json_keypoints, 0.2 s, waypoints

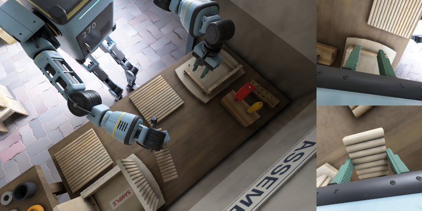R 654 -286 78, -6 9 -99, 61 79 3, 71. L 659 56 244, -6 -22 -97, -97 24 1, 38. Base. Camera 754 -342 880, -24 24 -94, 83 56 -6
{"right": {"points": [662.1, -296.2, 197.2, 626.9, -321.7, 76.4, 682.0, -249.5, 79.3]}, "left": {"points": [666.4, 82.1, 361.2, 630.8, 63.4, 244.5, 687.0, 49.1, 244.0]}, "base": [0.0, 0.0, 0.000]}

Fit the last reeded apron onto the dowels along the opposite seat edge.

{"right": {"points": [664.6, -282.2, 204.5, 625.6, -294.9, 84.7, 684.2, -239.2, 87.0]}, "left": {"points": [669.2, 89.0, 353.6, 629.5, 58.8, 240.7, 686.9, 51.4, 237.4]}}
